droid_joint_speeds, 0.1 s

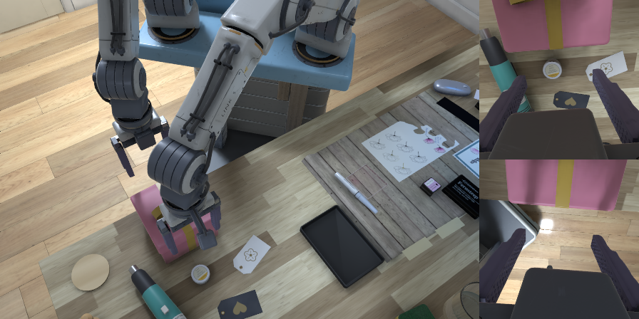R joints -9 23 116 0 41 -35, 653 -123 139, 0 0 -100, 70 -71 0, 80. L joints -18 48 70 0 63 -116, 794 18 140, 0 0 -100, -72 70 0, 80. Torso joints 641. Camera 1071 170 844, -55 -13 -83, -22 97 0

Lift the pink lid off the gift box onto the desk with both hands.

[0.00, 0.00, -0.01, 0.00, 0.00, 0.00, 0.00, 0.00, 0.03, -0.07, -0.01, 0.07, -0.01, 0.00, -0.001]
